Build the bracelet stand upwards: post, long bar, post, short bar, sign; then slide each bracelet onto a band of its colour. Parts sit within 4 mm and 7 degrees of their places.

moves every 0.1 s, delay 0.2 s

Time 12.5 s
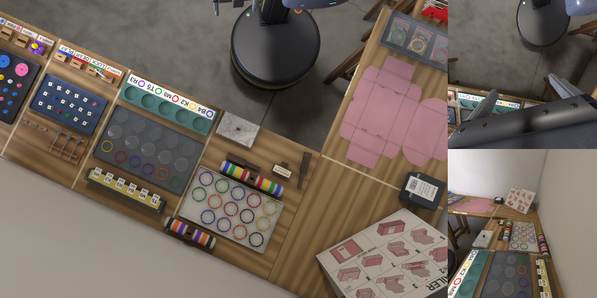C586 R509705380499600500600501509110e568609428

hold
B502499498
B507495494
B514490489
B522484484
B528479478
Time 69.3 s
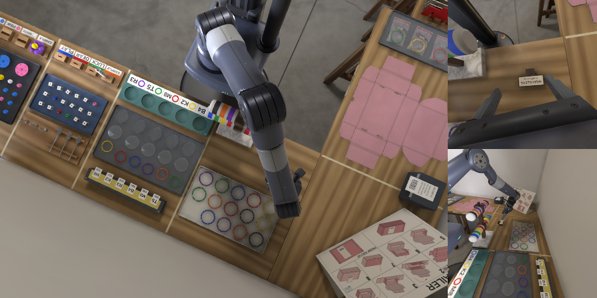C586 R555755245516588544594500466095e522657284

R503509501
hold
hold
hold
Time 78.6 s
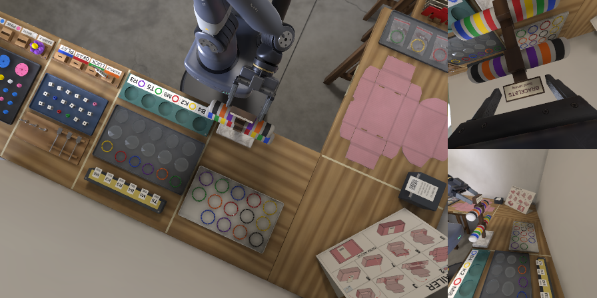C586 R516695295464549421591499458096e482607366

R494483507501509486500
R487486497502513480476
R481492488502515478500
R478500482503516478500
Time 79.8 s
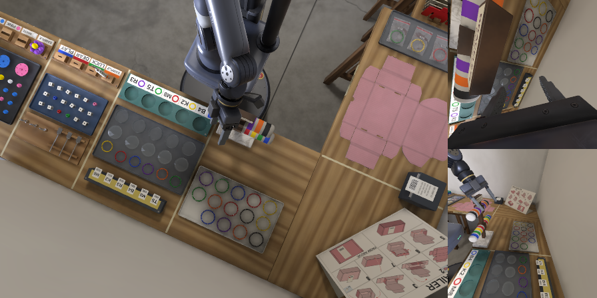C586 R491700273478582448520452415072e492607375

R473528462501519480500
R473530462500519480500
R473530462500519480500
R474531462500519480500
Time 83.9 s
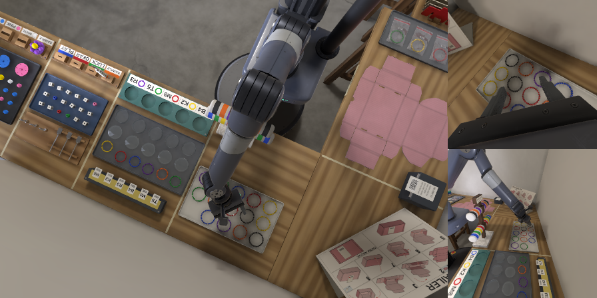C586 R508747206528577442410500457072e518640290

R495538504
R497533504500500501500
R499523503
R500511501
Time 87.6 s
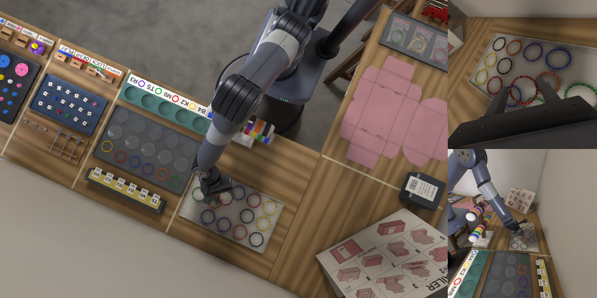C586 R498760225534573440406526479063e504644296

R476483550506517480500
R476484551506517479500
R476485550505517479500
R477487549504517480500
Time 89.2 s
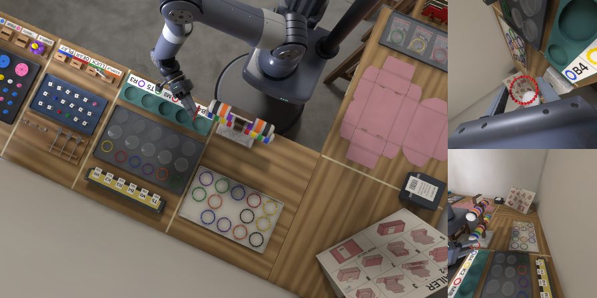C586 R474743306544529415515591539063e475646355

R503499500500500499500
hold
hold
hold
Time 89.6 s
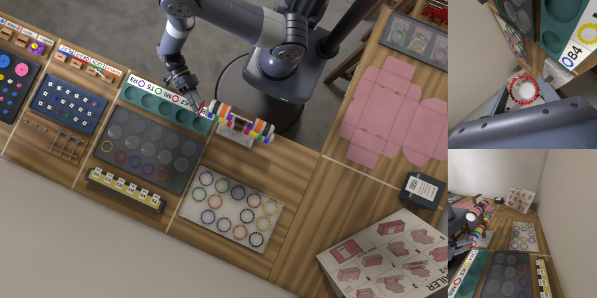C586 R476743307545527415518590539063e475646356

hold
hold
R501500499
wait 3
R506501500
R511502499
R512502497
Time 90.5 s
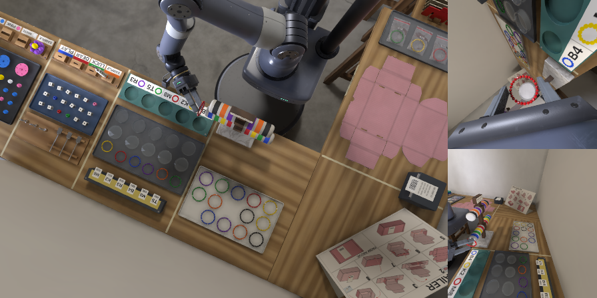C586 R476743307545528415518590539063e475646356

R512501496
R512500496
R512500495
R515500494
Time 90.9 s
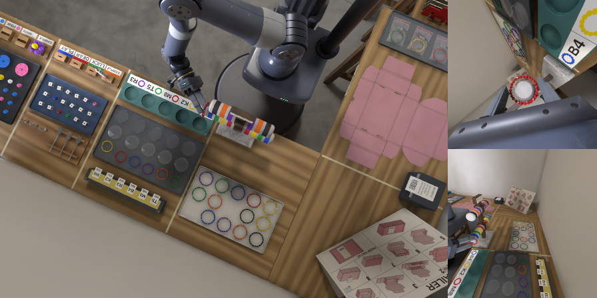C586 R481744305545527415518590539063e475646354

R517499493501499500500
R520499491
R521500491
R521500491
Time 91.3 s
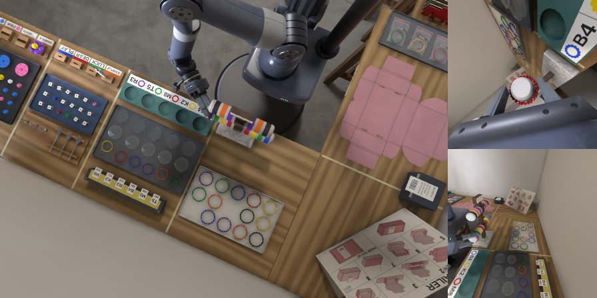C586 R488744302545528415518590539063e476644351

R521499491
R522499491
R521500491
R518500492
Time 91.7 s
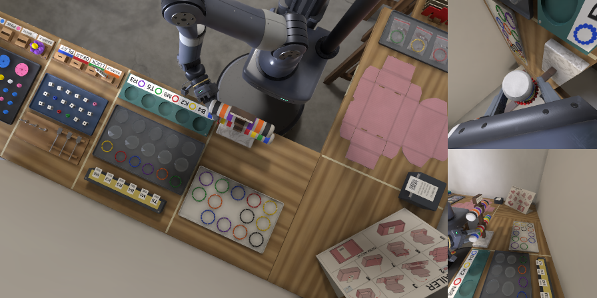C586 R498744298545528415518590539063e477643347

R515500494
R509499497
R503499499
hold
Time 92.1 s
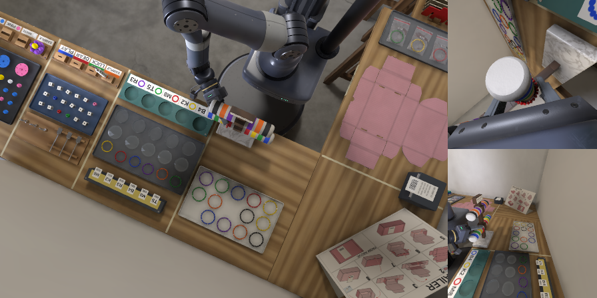C586 R504744295545528415518590539063e478643344

hold
R501500500500500500513
hold
hold
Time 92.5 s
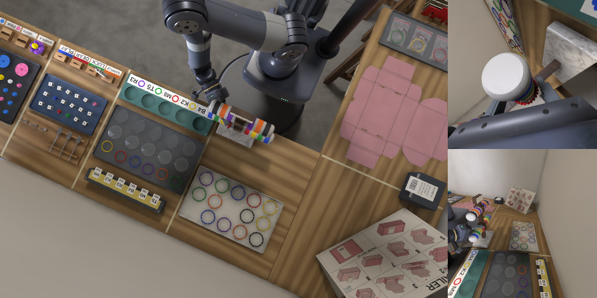C586 R504744295545528415518590539072e478643344

hold
R494500503
R484500507
R476499511
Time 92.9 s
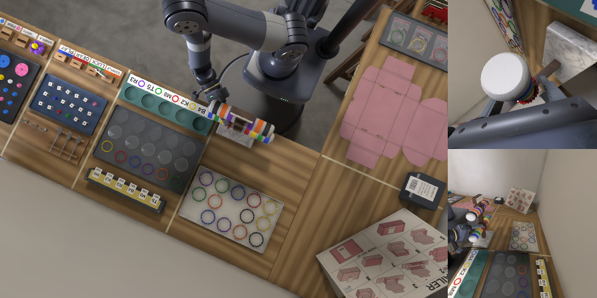C586 R503744295545528415518590540076e478643345

R471500513
R468500514
R468500514
R468499511499499502500
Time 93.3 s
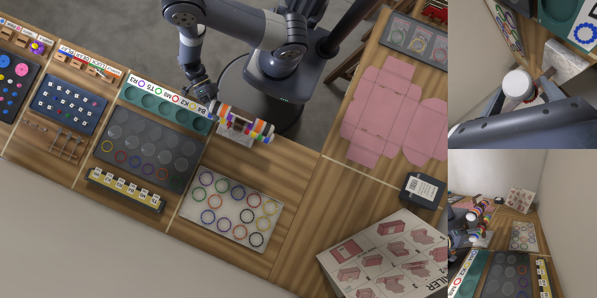C586 R491744301545528415518590540076e477644350

R471500505499498505500
R476500492498494509500
R483500476497490515500
R492500462496487519496
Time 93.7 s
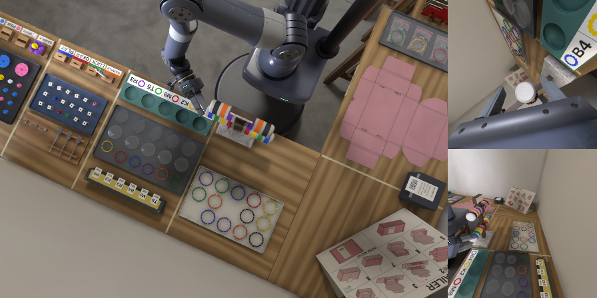C586 R478744303547530417509592539076e475646351

R502500454495485521500
R513501448495484522500
R522502446495484522500
R530504445495484521500
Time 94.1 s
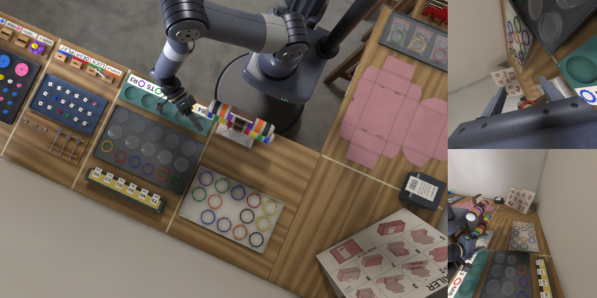C586 R478744283554541426473591531072e480643335

R534507445495485521500
R535508448495486520500
R537509448495487520500
R537510448495487520500
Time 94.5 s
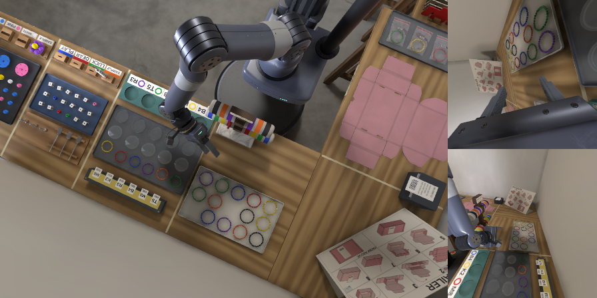C586 R492747259555553436440579514072e491640316

R537510448495487520500
R538510448494488520500
R538511450494488519500
R539511450494488519500
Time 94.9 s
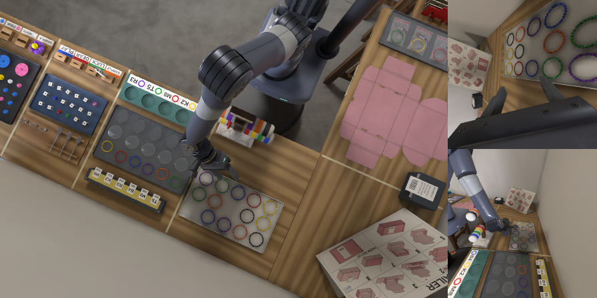C586 R508751235550565442419558495072e505639300

R538511450493488520500
R538512450493488520500
R537513451493489520500
R535513454493489519500
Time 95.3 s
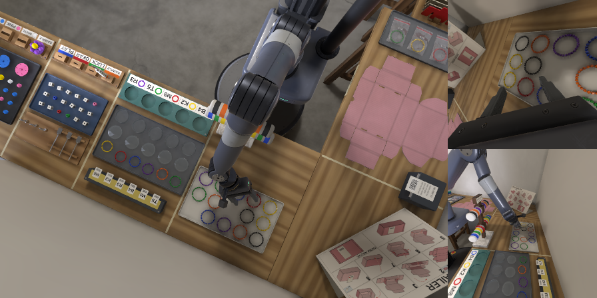C586 R524757213540573444408531474072e520643287

R530513460494490517500
R523513469495493513500
R514513481496496508500
R507510491498498505500
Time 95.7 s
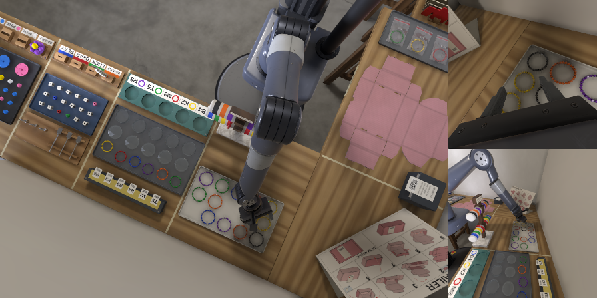C586 R539763193529577443409503458072e533650277

hold
hold
hold
hold
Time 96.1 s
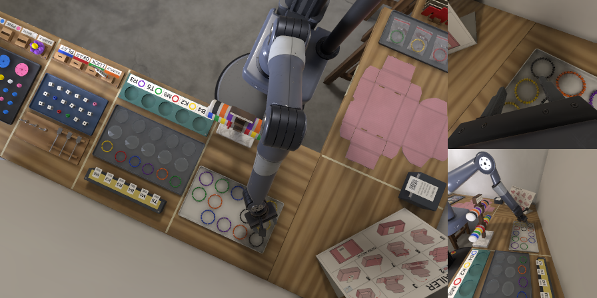C586 R540765192527577442410500457072e535652276

hold
R498499502
hold
hold
R500498501
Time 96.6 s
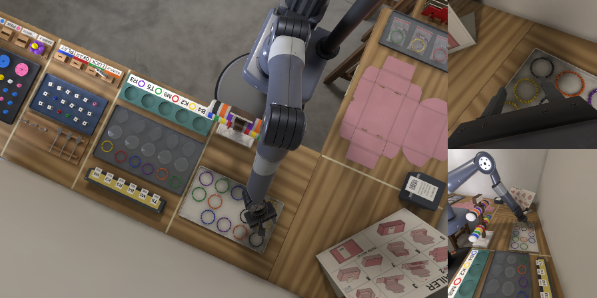C586 R539765192527577442410500457072e534652276

hold
R500500501
R500506500
R500511499499500499500
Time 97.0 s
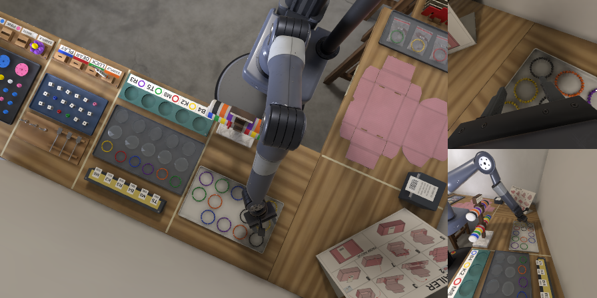C586 R539765192527577442410500457072e534652276

R500513500
R500512501
R500510501
R500508501
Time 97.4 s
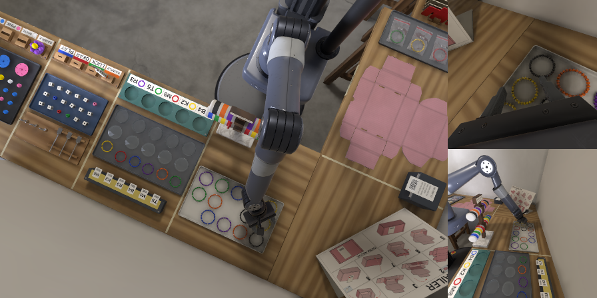C586 R540771192528576442410500457072e534657273

R500504501
hold
R500500501
R500500501500500500486
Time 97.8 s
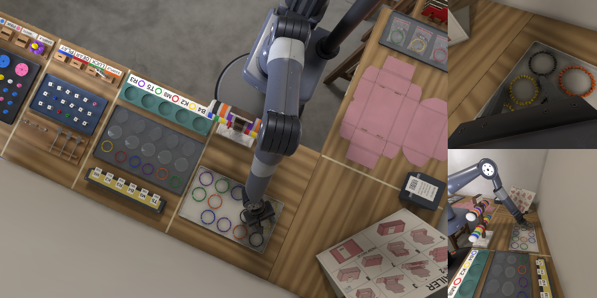C586 R540773191528576442410500457072e534659273

hold
hold
hold
hold
hold
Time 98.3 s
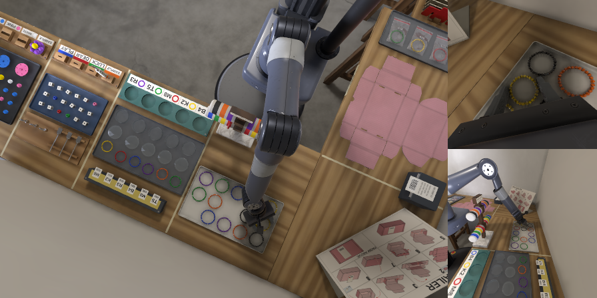C586 R539773191527576441410500457063e534659273

R500491502
R498482505501501499500
R489479514503505496500
R479482524504508491500
R470484535506511487500
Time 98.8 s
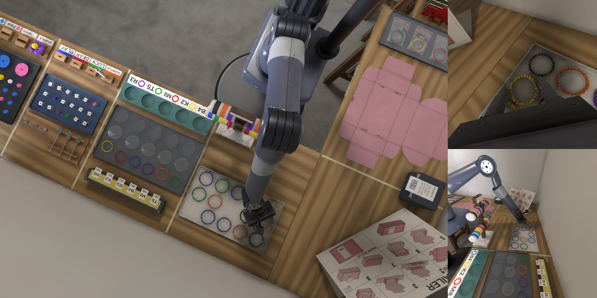C586 R538767194528577442408503460063e533653275

R464484543507513485500
R461484547508515484500
R460485548508516484500
R461486548508515484500
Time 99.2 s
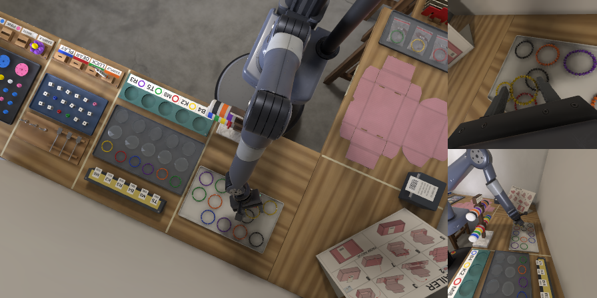C586 R523761211533576444406527480063e521644285

R460486549508515483500
R460487548507515482500
R460488548507515483500
R461488549506516483500
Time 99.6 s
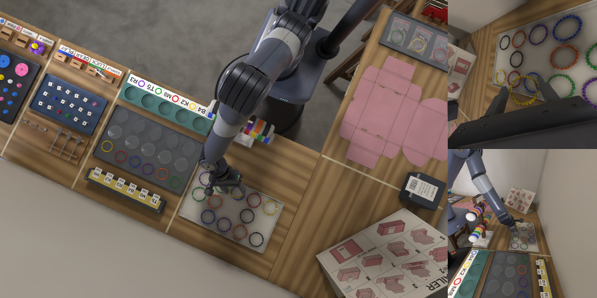C586 R506755232539572443414551505063e508639298

R462488549505516482500
R462489549505515482500
R463490550504516481500
R465490550502516481500
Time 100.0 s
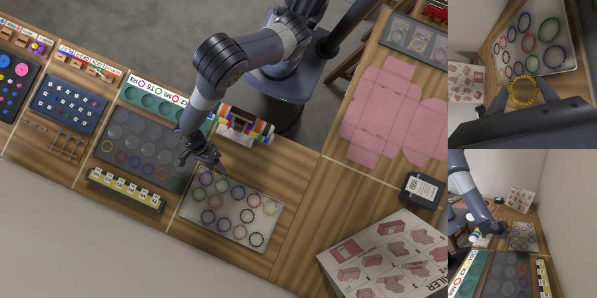C586 R489750254544566439435570529063e495637313

R466491551500516481500
R469492552499516480500
R474493555499516479500
R484495557498514478500
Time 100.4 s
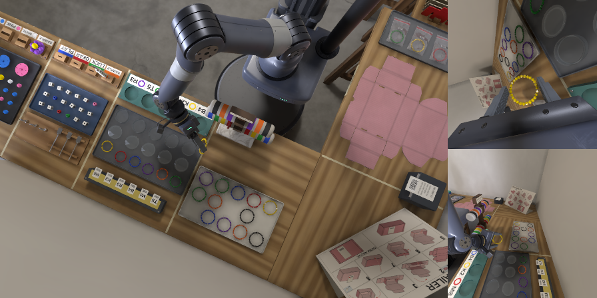C586 R473746280545551427472586542063e483640331

R493497557497512478500
R503497550497510480500
R511497539497507483500
R515498524498504488500
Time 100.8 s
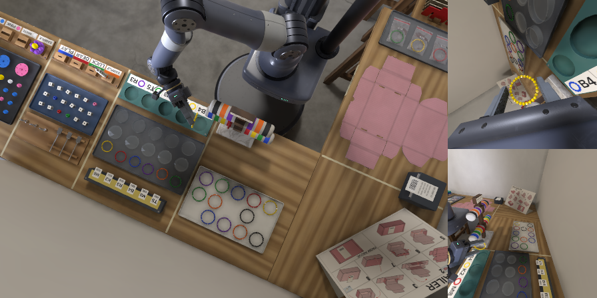C586 R470744301544535417504591541063e475646350

R515499511499502493500
R510499503
R504500500500500499500
hold
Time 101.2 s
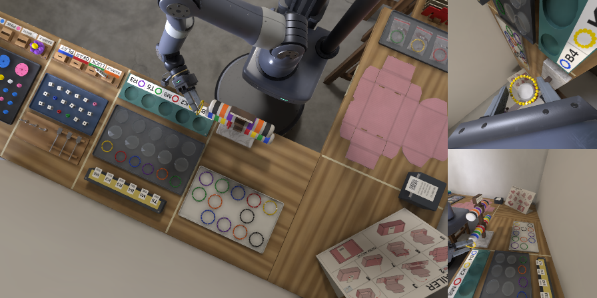C586 R476744308545527415518591538063e474647357

R500500500
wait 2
R501500499
R502500499
hold
